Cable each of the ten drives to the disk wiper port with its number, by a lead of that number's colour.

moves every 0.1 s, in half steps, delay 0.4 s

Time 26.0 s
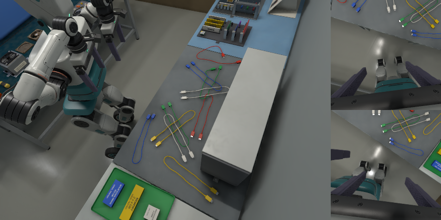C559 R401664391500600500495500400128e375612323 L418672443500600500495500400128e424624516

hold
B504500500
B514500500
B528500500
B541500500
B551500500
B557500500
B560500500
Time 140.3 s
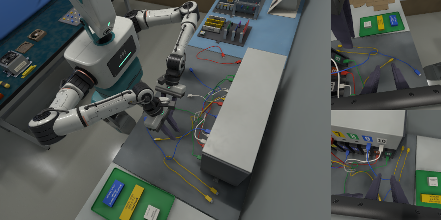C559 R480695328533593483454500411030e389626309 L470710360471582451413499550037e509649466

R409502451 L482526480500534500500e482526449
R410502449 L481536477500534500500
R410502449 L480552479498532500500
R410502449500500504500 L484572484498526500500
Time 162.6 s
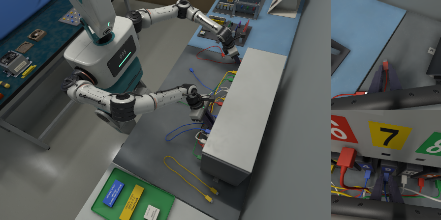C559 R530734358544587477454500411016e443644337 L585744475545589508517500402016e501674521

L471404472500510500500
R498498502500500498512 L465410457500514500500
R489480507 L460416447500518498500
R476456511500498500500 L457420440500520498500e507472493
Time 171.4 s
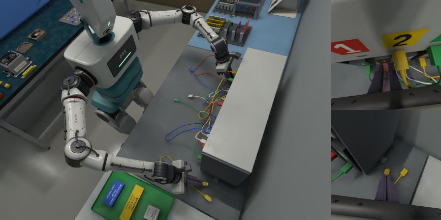C559 R507744291558582497496499400001e401658303 L565734423536591482454500411016e508673504

hold
hold
hold
R500498500500500500497
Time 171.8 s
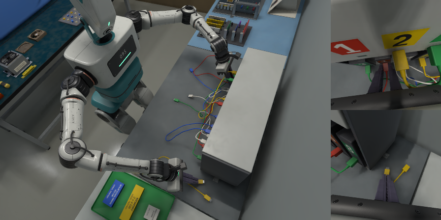C559 R503744293557582498496500400019e397657302 L565734423536591482454500411016e508673504

R500498500
hold
hold
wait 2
R508498499500516500506
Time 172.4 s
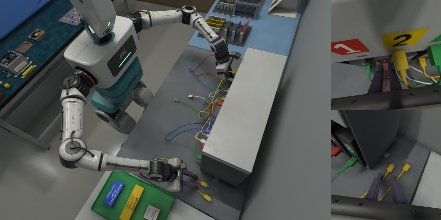C559 R503744293557582498496500400026e397657302 L565734423536591482454500411016e508673504

R516498498500530502500e523494507
R527498493500534502500e531504510
R532502486500532504500e544504516
R530502488501524504500e544502516
R521502491502516502500e533502512
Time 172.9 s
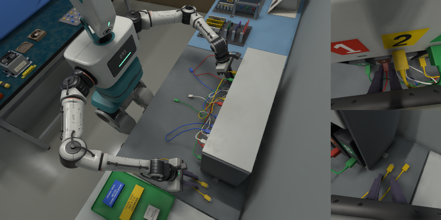C559 R504744292557582495491500400027e399656302 L565734423536592482454500411016e508673504

R511504493500510500500e517506506
R502502498e504502502
hold
R498498500500498500467
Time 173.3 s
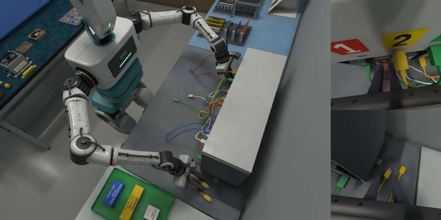C559 R511744290552584483469500405033e407657305 L565734423536592482454500411016e508673504

hold
R500500500
hold
hold
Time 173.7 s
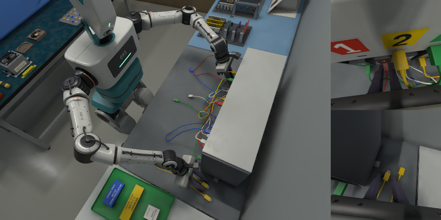C559 R512745290551584481465500406033e409657306 L565734423536591482454500411016e508673504

hold
hold
hold
R491478505 L494500501502500500514
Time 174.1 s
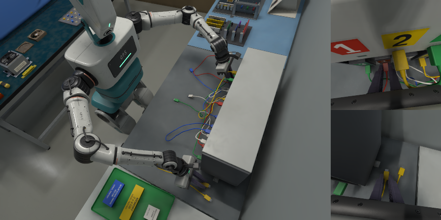C559 R512745289551584481465500406016e409657306 L565734423536591482454500411016e508673504

R481452508500502500500
R473428509 L496500501500500502500
R468414512 L498500502
R466408514e451456492
R464406514500502500500e452456496 L498496502
R464406514500504500500e454462498 L489478507
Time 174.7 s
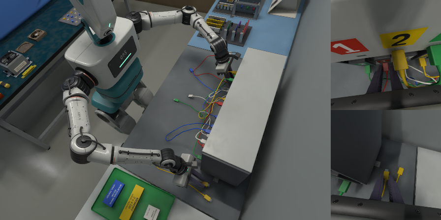C559 R509738291551584480464500407016e404652304 L564734423536592482454501411030e508673504

R466408516e458466501 L478454511
R471408523502504500500 L466432518
R478416536500504500500 L457418523502498500500
R497444560500504500500 L453412524502496502500
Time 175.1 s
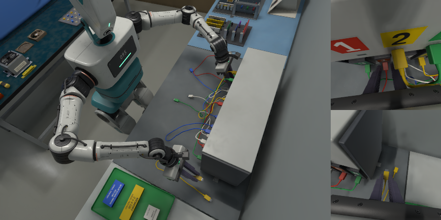C559 R502717293551583479463500407016e392643303 L564733424535592482454500411030e508673505

R516472583500506500500 L454412527
R527490594e552466522 L459416539500496502500
R530496596500504500500e559466527 L467426556502494502500
R531500594500504500500e563472530 L483446576501494504500
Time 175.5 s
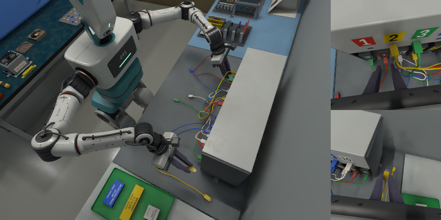C559 R496698300551583478461500408016e388637304 L556717428536592483455501411030e507666511

R531502594500504500500e566474534 L501470593501494504500
R533500595500504498500e566476538 L514494600501492504500
R532500597e567480543 L520512599501492504500
R531500594502502498500e567482548 L523532595502492502500
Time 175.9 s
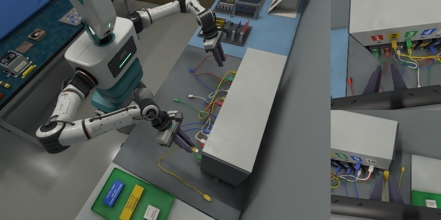C559 R501696318550583476457500410016e397631308 L548701436536592484458501409030e505662516

R533500595 L523544591502492502500
R533502595500502500500 L520556585500494502500
R535506589 L517566577500494502500
R547520564e560506556 L517572575502494502500
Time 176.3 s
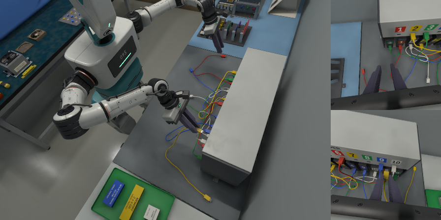C559 R509696342550583474455500411016e416625320 L551699460534593487463500407030e494661534

R556534533500502498500 L518574571
R552532504 L517578562500496500500
R542518487 L516580552500496500500
R522506487 L512568532
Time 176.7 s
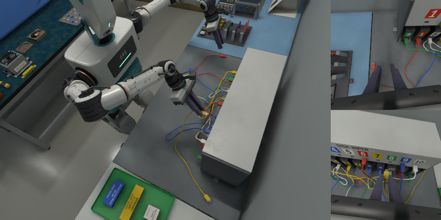C559 R515697360549583473453500412016e427624329 L554710476533594488467499405030e486663542

R507502495 L510550513
L505528505
hold
hold
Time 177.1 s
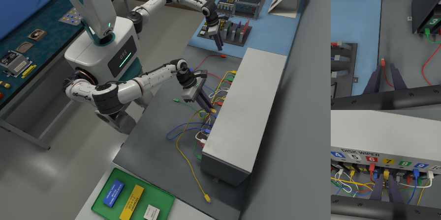C559 R526703363550583473452500412016e436629336 L558728491533594489470500405030e480663547

hold
hold
hold
R504500497500498502500 L511522495
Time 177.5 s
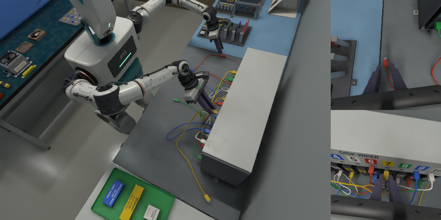C559 R527703362550582473452500412016e436629336 L560735492533594490470500405030e480664547

R509500495 L519544494500502500500
R511502495500498500500 L517544496
R511500495 L510532497500502500500
R513498494 L504520499
R517498490498500498500 L502514500
